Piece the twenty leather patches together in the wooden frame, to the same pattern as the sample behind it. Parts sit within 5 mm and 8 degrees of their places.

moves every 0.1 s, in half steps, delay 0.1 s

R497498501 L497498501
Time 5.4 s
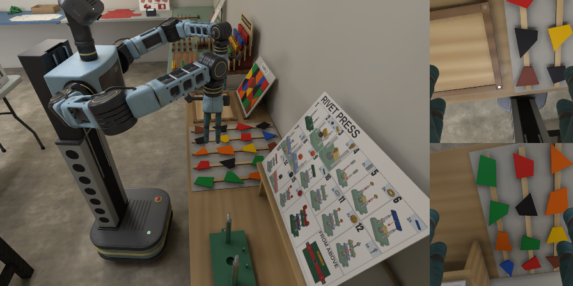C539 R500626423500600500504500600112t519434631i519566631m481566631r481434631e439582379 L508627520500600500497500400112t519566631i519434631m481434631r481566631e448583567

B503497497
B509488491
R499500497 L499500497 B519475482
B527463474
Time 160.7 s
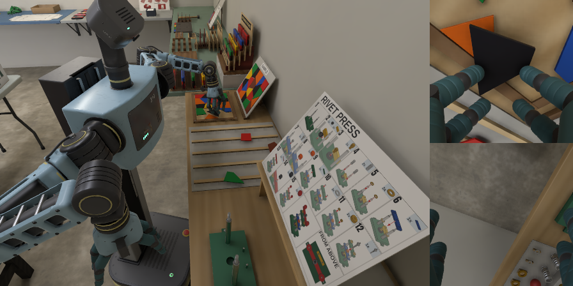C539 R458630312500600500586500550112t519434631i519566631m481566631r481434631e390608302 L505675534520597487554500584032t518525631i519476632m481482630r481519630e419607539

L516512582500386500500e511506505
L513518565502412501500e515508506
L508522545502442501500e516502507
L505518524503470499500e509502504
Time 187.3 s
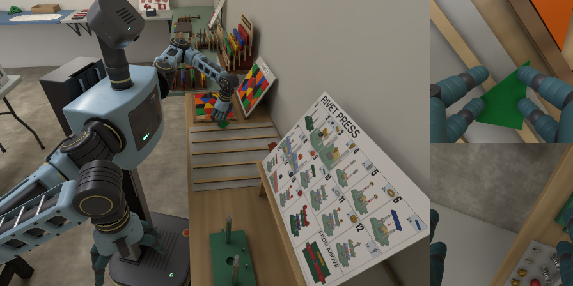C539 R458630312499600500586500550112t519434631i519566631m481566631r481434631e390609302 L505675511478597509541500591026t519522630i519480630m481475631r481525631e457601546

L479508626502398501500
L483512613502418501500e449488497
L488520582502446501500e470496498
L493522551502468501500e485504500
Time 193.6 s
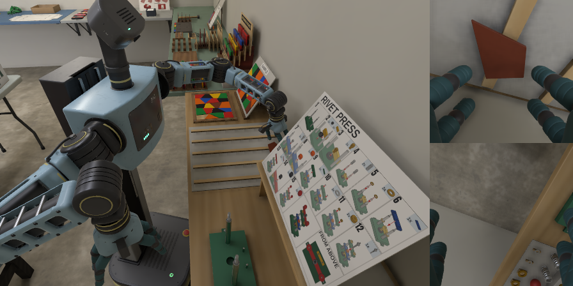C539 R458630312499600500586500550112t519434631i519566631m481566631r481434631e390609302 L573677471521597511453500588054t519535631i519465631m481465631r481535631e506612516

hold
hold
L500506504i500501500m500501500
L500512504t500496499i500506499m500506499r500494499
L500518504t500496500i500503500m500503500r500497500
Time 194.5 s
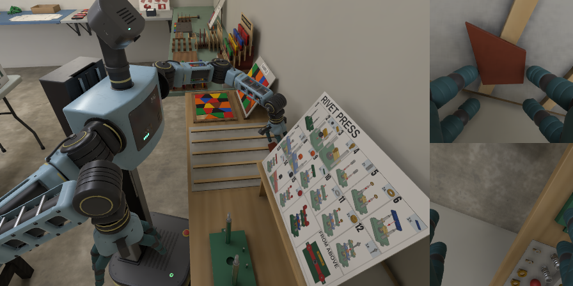C539 R458630312499600500586500550112t519434631i519566631m481566631r481434631e390609302 L573680472521597511453500588042t519529631i519471631m481471631r481529631e506613516

Lt500492500i500508500m500508500r500492500
L496500500t500497499i500506499m500505499r500495499
L496500500
L496498500
L496496500
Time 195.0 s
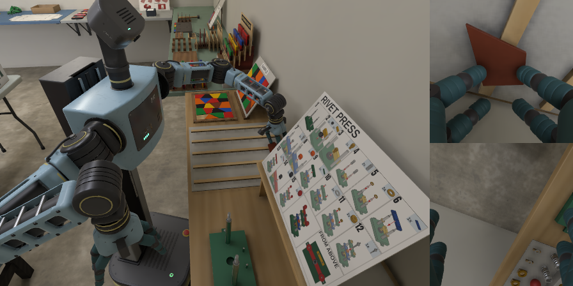C539 R458630312499600500586500550112t519434631i519566631m481566631r481434631e390609302 L573680471521597511453500588027t519522631i519478631m481482630r481519630e505613516

L495486502
L490474507500504500500
L466468522500522500500
L438470540500546500500
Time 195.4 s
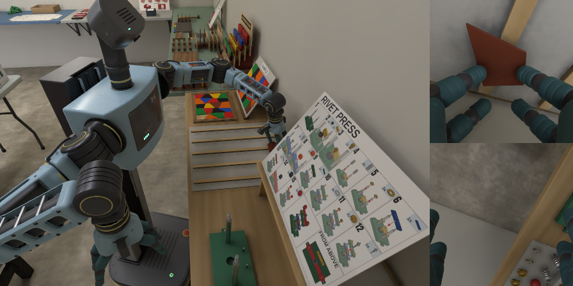C539 R458630312499600500586500550112t519434631i519566631m481566631r481434631e390609302 L572678471521597511454500589027t519522631i519478631m481482630r481518630e505613516

L411480557500576500500
L394488567500600500500
L389496567499614502500
L391498563499620502500
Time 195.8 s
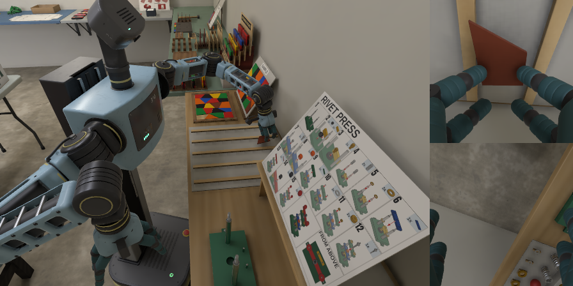C539 R458630312499600500586500550112t519434631i519566631m481566631r481434631e390609302 L561675479524597504487500599027t519522631i519479631m481482630r481518630e493610530

L396500557499622502500
L400500554500624500500
L400500552500624500500
L400498552500624500500
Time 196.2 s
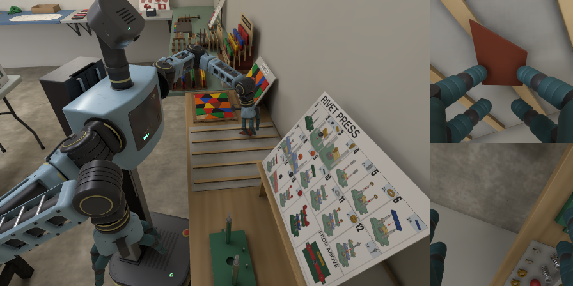C539 R458630312499600500586500550112t519434631i519566631m481566631r481434631e390609302 L544675488521597488552500585027t519522631i519479631m481482630r481518630e474605542

L400498554499622502500e414480521
L401500555501622503500e421486515
L401500557499624502500e426490509
L400500558500624500500e430488504
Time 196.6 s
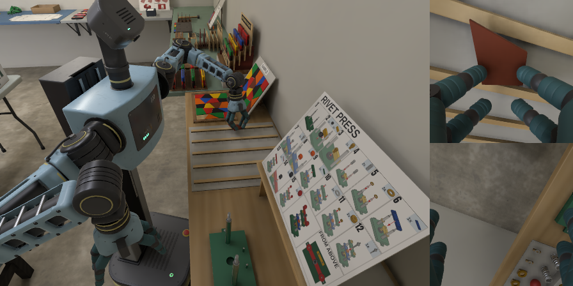C539 R458630312499600500586500550112t519434631i519566631m481566631r481434631e390609302 L527674496508597478594499533027t519522631i519479631m481482630r481518630e459601545

L397500564499624502500e431486502
L396500568500624500500
L393500573499624502500
L391500579501624503500
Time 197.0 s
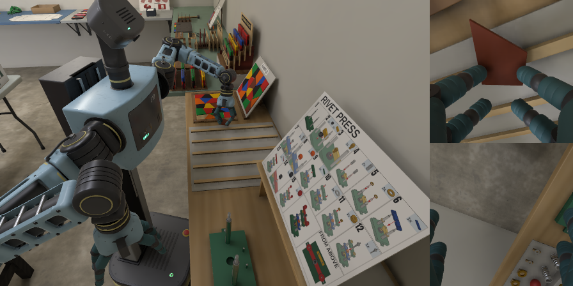C539 R458630312499600500586500550112t519434631i519566631m481566631r481434631e390609302 L513674505494597477596499473027t519522631i519479631m481482630r481518630e447599546

L388500586501624503500e419474486
L383502590502620501500e414472477
L386508589501608503500e409470473
L396514583501592503500
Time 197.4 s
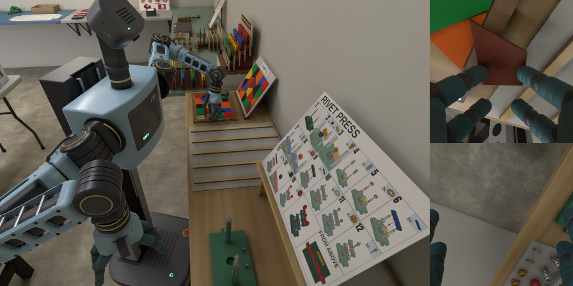C539 R458630312499600500586501550112t519434631i519566631m481566631r481434631e390609302 L493675520480597488549499413027t519522631i519479631m481482630r481518630e434595544

L422520562501564503500
L452524540501538503500
L477518518
hold
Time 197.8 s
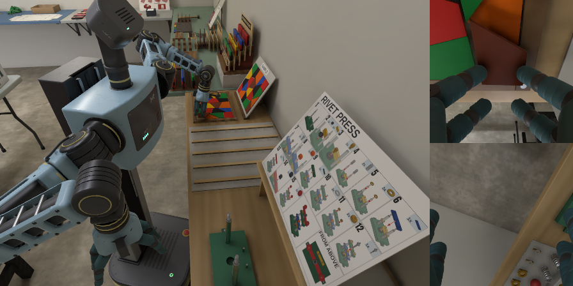C539 R457630312500600500586500550112t519434631i519566631m481566631r481434631e390609302 L479677530477597497511499401027t519522631i519479631m481482630r481518630e423590540

L497504503500502500500
hold
L500500500
hold
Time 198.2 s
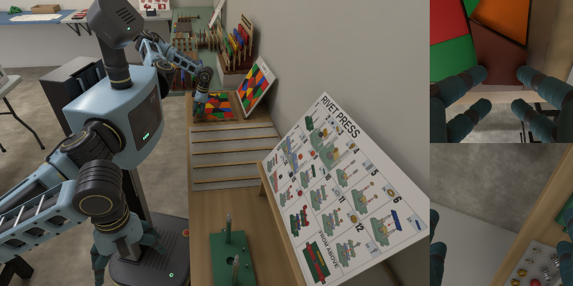C539 R458630312500600500586500550112t519434631i519566631m481566631r481434631e390609302 L477679532476597498507500400027t519522631i519479631m481482630r481518630e423590540

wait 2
L503500499
hold
L503500499
hold
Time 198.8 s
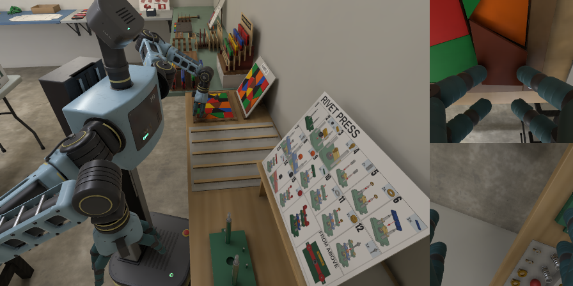C539 R458630312500600500586500550112t519434631i519566631m481566631r481434631e390609302 L477679532476597498507500400027t519522631i519479631m481482630r481518630e423590540

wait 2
L498502499500496500500
L497506497500492500500
L497508497500492500500
L499508497i500504499
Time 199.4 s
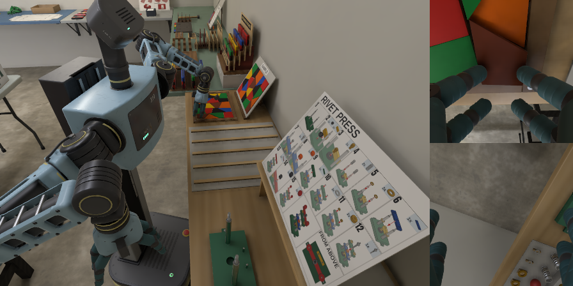C539 R458630312500600500586500550112t519434631i519566631m481566631r481434631e390609302 L478679532476597498508500400027t519522631i519479631m481482630r481518630e424590540

L498504499t500501500i500501499m500497500r500503500
Lt500505500i500495500m500492501r500508501
Lt500508500i500491500m500488501r500511501
L500498500r500510501
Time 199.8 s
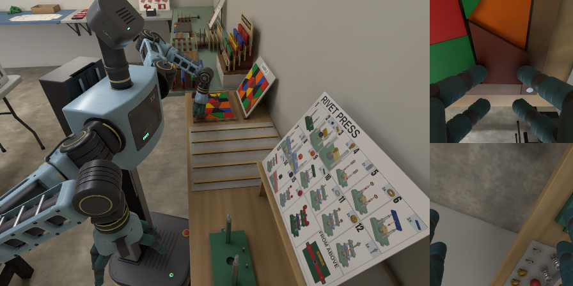C539 R458630312500600500586500550112t519434631i519566631m481566631r481434631e390609302 L477680531476597497511500401029t519523631i519478631m481480630r481521630e424590540

hold
hold
hold
hold
L500490500
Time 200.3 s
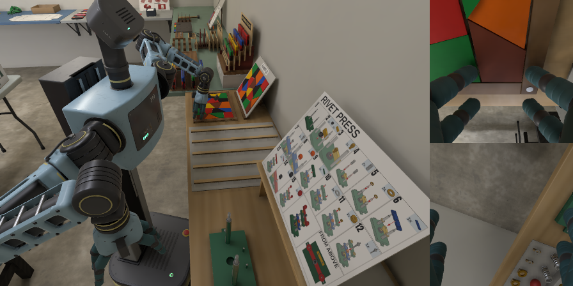C539 R458630312500600500586500550112t519434631i519566631m481566631r481434631e390609302 L477680531476597497510500401043t519530631i519470631m481470631r481530631e424590540

L504482502
L524474511e505508504
L548476521
L570482529
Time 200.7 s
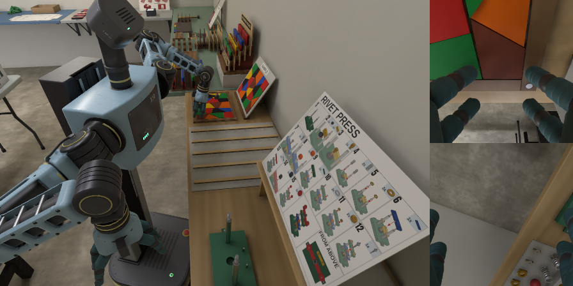C539 R458630312500600500586500550112t519434631i519566631m481566631r481434631e390609302 L478678532476597497510500401043t519530631i519470631m481470631r481530631e423590540

L578492532
L567496527
L548500519
hold
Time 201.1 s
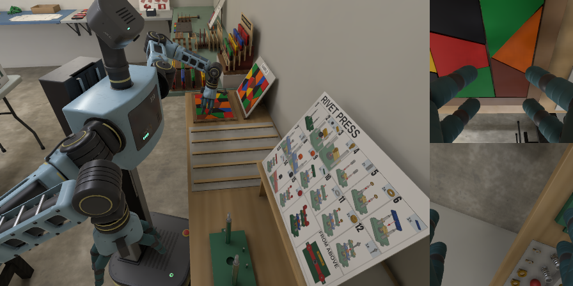C539 R458630312500600500586500550112t519434631i519566631m481566631r481434631e390609302 L488676536476597497511499401043t519530631i519470631m481470631r481530631e432593543

L511500505
hold
hold
hold
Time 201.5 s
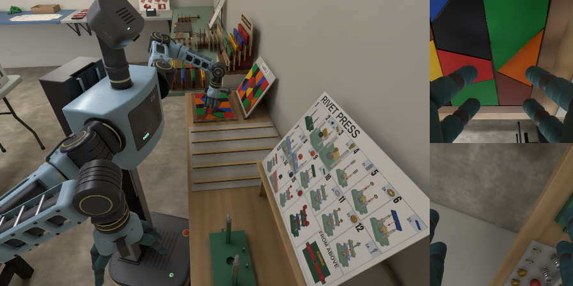C539 R458630312500600500586500550112t519434631i519566631m481566631r481434631e390609302 L493676538476597497510500401043t519530631i519470631m481470631r481530631e435594544

hold
hold
L497498501
L496498500
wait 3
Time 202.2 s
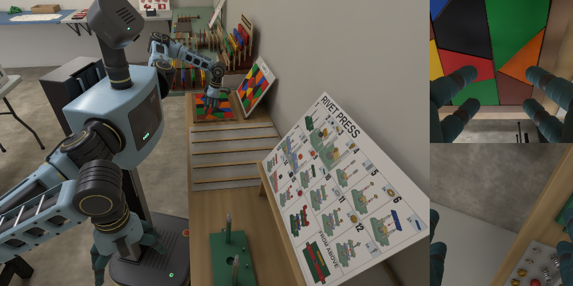C539 R458630312500600500586500550112t519434631i519566631m481566631r481434631e390609302 L493675538476597497511500401043t519530631i519470631m481470631r481530631e435594544

L500500500
hold
L500500500502500501500
L494500504506500501500
L489500510511500500500
L482504516515500500500
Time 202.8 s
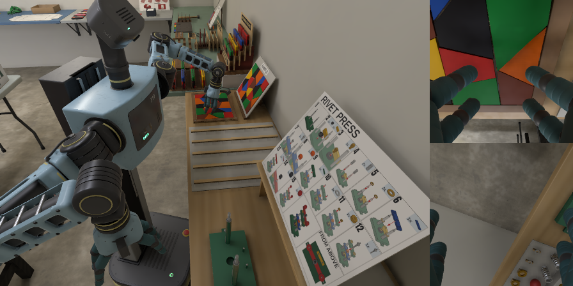C539 R458630312500600500586500550112t519434631i519566631m481566631r481434631e390609302 L492676538476597499511502401043t519530631i519470631m481470631r481530631e435594544

L478506519519500502500
L477512518519500502500e488494497
L479516517516500503500e492500499
L486516511e500502500
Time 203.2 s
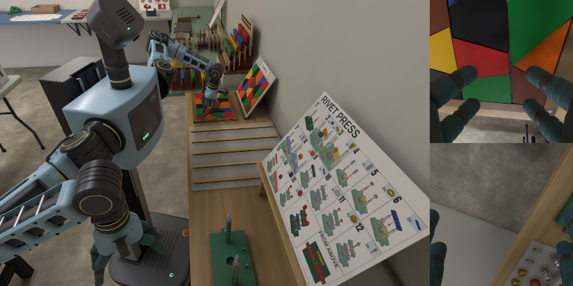C539 R458630312500600500586500550112t519434631i519566631m481566631r481434631e390609302 L489677542475597508510511401043t519530631i519470631m481470631r481530631e434592543

L493514506506500501500
L497510501
L500506500
L502502501
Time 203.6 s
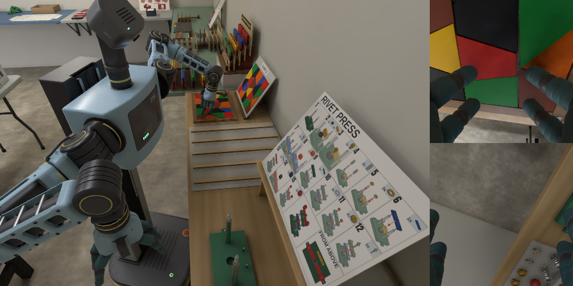C539 R458630312500600500586500550112t519434631i519566631m481566631r481434631e390609302 L488679543475596512510515402043t519530631i519470631m481470631r481530631e434592543

L501500503
L502500505
L504500506
L504500506
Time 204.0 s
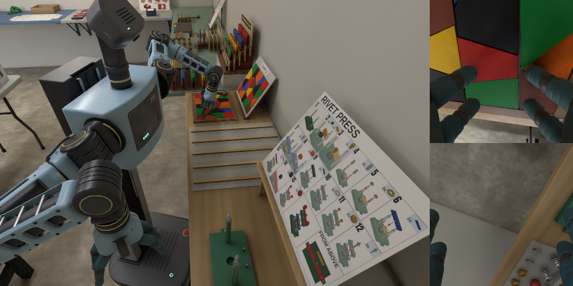C539 R458630312500600500586500550112t519434631i519566631m481566631r481434631e390609302 L488679543475596512510515402043t519530631i519470631m481470631r481530631e434592544

L504500506
hold
hold
L497494497
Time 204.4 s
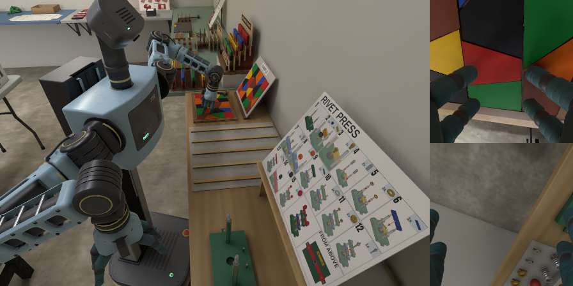C539 R458630312500600500586500550112t519434631i519566631m481566631r481434631e390609302 L489679544475596512510515402043t519530631i519470631m481470631r481530631e435592544

L498488495
L509484491496500500500
L524484486494500499500
L539488482489500500500
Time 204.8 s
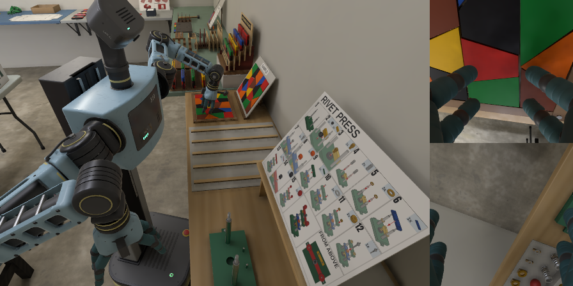C539 R458630312500600500586500550112t519434631i519566631m481566631r481434631e390609302 L489678543475596511510514402043t519530631i519470631m481470631r481530631e434592544

L549492478487500499500
L555494479486500498500
L556496477484500497500
L551496479486500498500
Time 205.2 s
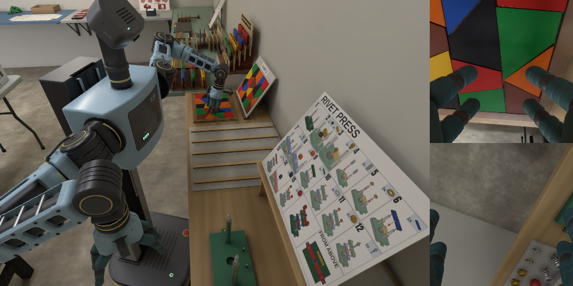C539 R458630312500600500586500550112t519434631i519566631m481566631r481434631e390609302 L497676540475597504511507401043t519530631i519470631m481470631r481530631e439594545

L543498482487500499500
L527498488e518516504
hold
hold
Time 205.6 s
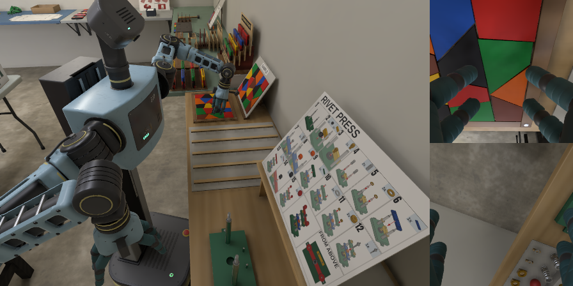C539 R458630312500600500586500550112t519434631i519566631m481566631r481434631e390609302 L504676537476597498511501401043t519530631i519470631m481470631r481530631e446597546

hold
hold
hold
L500486500t500512500i500488500m500488500r500512500
L500470500499500497500t500524500i500476500m500476500r500524500
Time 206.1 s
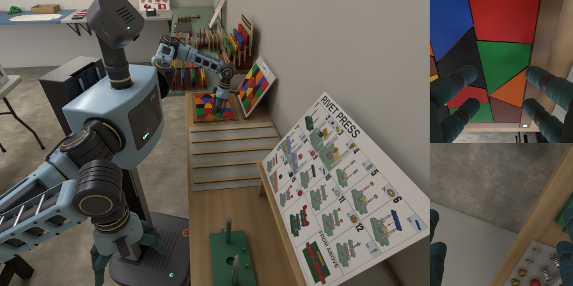C539 R458630312500600500586500550112t519434631i519566631m481566631r481434631e390608302 L504676537476597498511500401043t519530631i519470631m481470631r481530631e446598546

L503438503500508491500t500533500i500466500m500466500r500533500
L507408505501518483500t500524500r500526499
L513378510500532470500
L519358517498542460500t500504500r500506499e427500487
